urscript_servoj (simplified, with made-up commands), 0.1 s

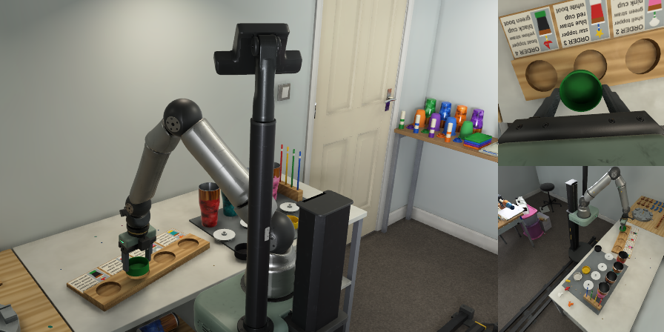R joints -32 36 -10 119 11 18 8, 477 177 95, 14 1 -99, 10 -100 0, 74. Torso joints 587. Base. Camera -763 798 986, 70 -61 -38, -65 -76 2
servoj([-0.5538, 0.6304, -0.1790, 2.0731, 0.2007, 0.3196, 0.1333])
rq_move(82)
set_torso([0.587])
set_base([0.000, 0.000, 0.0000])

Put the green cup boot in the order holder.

servoj([-0.6479, 0.6783, -0.1881, 1.9703, 0.1903, 0.3776, 0.1877])
rq_move(95)
